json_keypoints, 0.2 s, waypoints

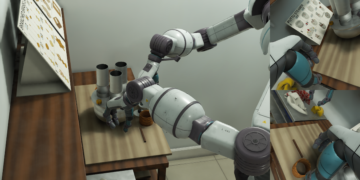R 579 5 161, 0 -1 -100, 60 80 -1, 75, tips 22 10 153, 34 105 155, 10 106 154. L 660 304 205, 0 0 -100, -87 49 0, 33, tips 22 -31 153, 34 -84 155, 9 -84 154. Base. Camera 452 1608 1174, 10 -85 -52, -99 -12 1
{"right": {"points": [578.9, 5.7, 280.9, 550.4, -33.0, 161.1, 607.1, 43.1, 160.6], "thumb": [21.8, 10.3, 153.1], "index": [33.8, 105.2, 154.8], "middle": [9.5, 105.9, 154.4]}, "left": {"points": [660.7, 304.0, 325.3, 637.4, 316.7, 205.3, 683.4, 291.0, 205.3], "thumb": [22.0, -31.1, 153.5], "index": [33.7, -84.1, 154.5], "middle": [9.1, -84.3, 154.4]}, "base": [0.0, 0.0, 0.000]}

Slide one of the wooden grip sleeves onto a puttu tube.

{"right": {"points": [577.4, 4.9, 215.0, 548.6, -33.6, 95.0, 606.0, 43.0, 94.9], "thumb": [22.0, 9.6, 153.1], "index": [33.8, 105.4, 154.8], "middle": [9.5, 105.8, 154.4]}, "left": {"points": [659.5, 303.0, 325.8, 636.9, 315.8, 205.8, 683.0, 290.6, 205.9], "thumb": [21.8, -31.2, 153.5], "index": [34.2, -84.6, 154.7], "middle": [9.3, -84.2, 154.8]}, "base": [-0.1, 0.2, 0.000]}
